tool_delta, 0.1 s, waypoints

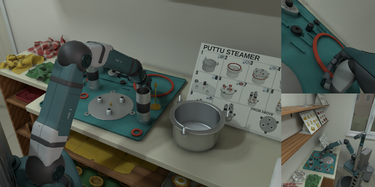R 3 780 1150, 0 100 0, 52 0 86, 0, tips 18 35 106, 19 55 108, 6 44 68. Base. Camera 781, -1 56 83, 100 2 0

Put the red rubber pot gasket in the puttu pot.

R499500500500500501501t501511494i502489493m500501497 B501500500
